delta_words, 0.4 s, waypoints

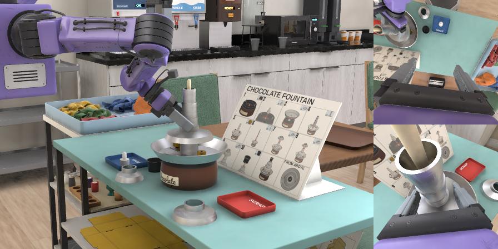R 7 349 1517, 77 64 -6, -8 0 -100, 82. L -93 75 1747, 0 100 0, -53 0 85, 94. Base. Camera 537, 0 23 97, 100 0 0

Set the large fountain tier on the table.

R right 3 down 3 tipaway 0 close 35 L down 1 near 1
